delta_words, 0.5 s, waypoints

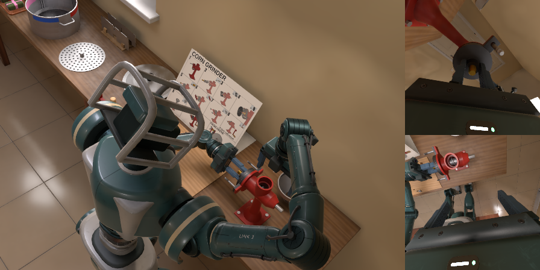R 307 946 649, 0 100 0, 66 0 -75, 110. L 267 1206 831, 67 0 -74, 38 -86 34, 30. Base. Camera 2154, 8 76 64, 100 -10 0

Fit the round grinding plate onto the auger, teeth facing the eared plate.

R right 0 L right 1 away 1 open 11 B500500500
